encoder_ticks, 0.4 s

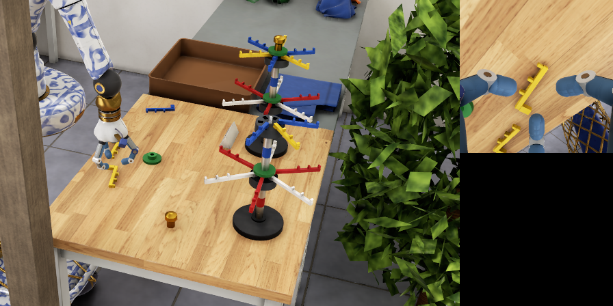R joints 33 30 12 124 -14 25 155, 420 -144 79, 4 -1 -100, -96 -27 -4, 45, tips 0 -31 133, 27 15 133, -26 15 132. Torso joints 588. Base. Camera 1071 -1540 1132, -19 82 -55, 96 27 7
2422,2392,2189,3455,1888,2330,3812,45,0,-31,133,27,15,133,-26,15,132,588,0,0,2048

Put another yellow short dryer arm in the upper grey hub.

2385,2426,2147,3459,1916,2319,3795,45,0,-31,133,26,15,133,-26,15,132,587,0,0,2048
